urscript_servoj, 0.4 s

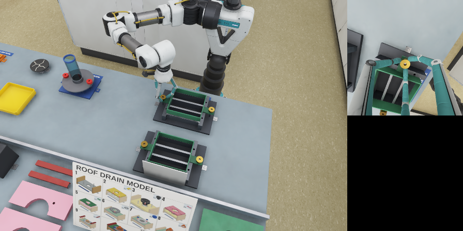R joints 93 60 -77 113 -87 101 61, 459 -225 923, 0 0 -100, -99 14 0, 27, tips 0 -19 199, 19 5 199, -17 12 199. Torso joints 268. Base. Camera 1179 -15 1861, -55 -11 -83, -27 96 5
servoj([1.6287, 1.0441, -1.3416, 1.9675, -1.5268, 1.7548, 1.0689])
rq_move(215)
set_thumb([0.000, -0.019, 0.199])
set_index([0.019, 0.005, 0.199])
set_middle([-0.017, 0.012, 0.199])
set_torso([0.268])
set_base([0.000, 0.000, 0.0000])

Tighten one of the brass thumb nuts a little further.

servoj([1.6289, 1.0439, -1.3418, 1.9673, -1.5263, 1.7548, 1.0705])
rq_move(199)
set_thumb([0.000, -0.025, 0.199])
set_index([0.023, 0.013, 0.199])
set_middle([-0.021, 0.013, 0.199])
